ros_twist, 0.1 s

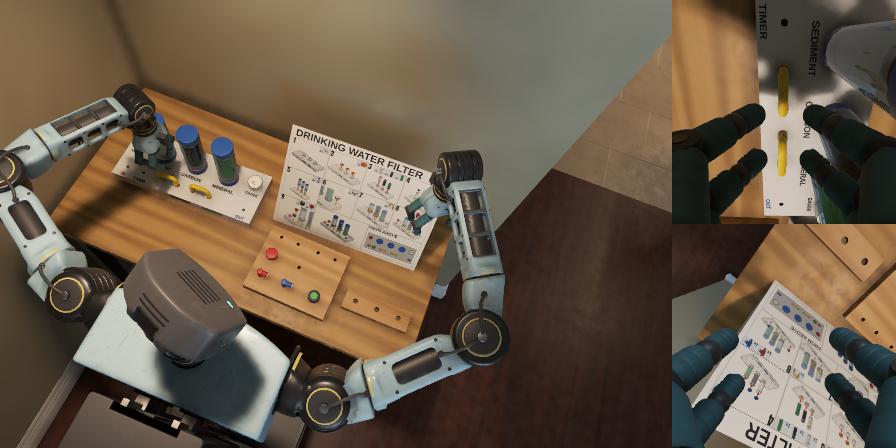R 522 -313 310, 0 0 -100, -64 77 0, 60, tips 19 -38 131, 19 38 131, -19 38 131, -19 -38 131. L 486 383 165, 0 0 -100, 100 2 0, 24, tips 18 20 131, 19 -20 131, -19 -20 131, -19 20 131. Base. Camera -33 -218 1322, 41 9 -91, 36 -93 8

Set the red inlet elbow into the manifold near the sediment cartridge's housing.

right_twist: {linear: {x: 0.000, y: 0.000, z: 0.000}, angular: {x: 0.00, y: 0.00, z: 0.00}}
right_gripper: {position: 0.060}
right_thumb: {thumb_x: 0.000, thumb_y: 0.000, thumb_z: 0.000}
right_index: {index_x: 0.000, index_y: 0.000, index_z: 0.000}
right_middle: {middle_x: 0.000, middle_y: 0.000, middle_z: 0.000}
right_ring: {ring_x: 0.000, ring_y: 0.000, ring_z: 0.000}
left_twist: {linear: {x: -0.074, y: -0.156, z: 0.097}, angular: {x: 0.00, y: 0.00, z: 0.00}}
left_gripper: {position: 0.024}
left_thumb: {thumb_x: 0.000, thumb_y: 0.000, thumb_z: 0.000}
left_index: {index_x: 0.000, index_y: 0.000, index_z: 0.000}
left_middle: {middle_x: 0.000, middle_y: 0.000, middle_z: 0.000}
left_ring: {ring_x: 0.000, ring_y: 0.000, ring_z: 0.000}
cmd_vel: {linear: {x: 0.000, y: 0.000}, angular: {z: 0.00}}
